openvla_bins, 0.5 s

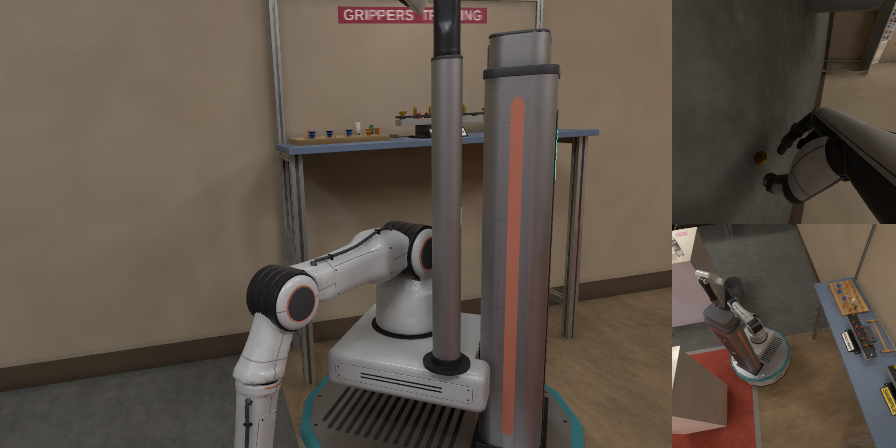R -286 680 1059, -1 43 90, -99 12 -7, 21, tips 31 34 177, 30 97 178, 8 57 91, -14 54 84, -30 54 77. Base. Camera 934, -5 -98 -21

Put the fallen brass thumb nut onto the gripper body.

128 132 129 129 127 129 38 128 128 128 128 128 128 128 128 128 128 128 128 128 128 128 128 128 128
